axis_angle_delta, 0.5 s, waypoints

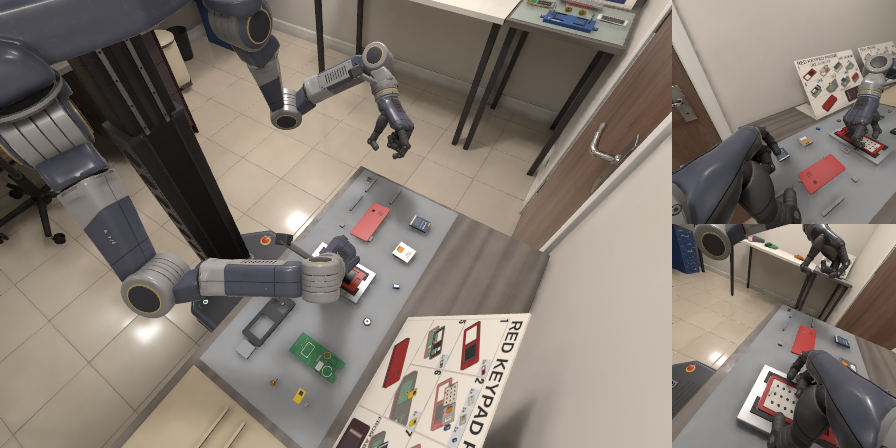R 433 16 22, -31 0 -95, 0 100 0, 31, tips 15 15 108, 16 77 108, 6 45 63, -10 42 56, -22 42 51. L 411 295 139, 8 -53 -85, -96 19 -21, 32, tips 16 -15 108, 16 -79 109, 6 -43 74, -10 -40 66, -22 -39 60. Base. Camera 685 -277 736, -34 45 -82, 81 58 -2

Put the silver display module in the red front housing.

right position: 0.0 0.0 1.3; rotation: 0.95 -0.31 0.07 0.2; gripper: 3.0; thumb: 0.1 0.1 -0.1; index: 0.0 0.0 0.0; middle: 0.0 -0.1 1.0; ring: 0.0 -0.2 0.7; little: 0.1 -0.2 0.6
left position: 0.0 0.0 0.0; thumb: 0.0 0.0 0.0; index: 0.0 0.0 0.0; middle: 0.0 0.0 0.0; little: 0.0 0.0 0.0
base: 0.0 0.0 0.0
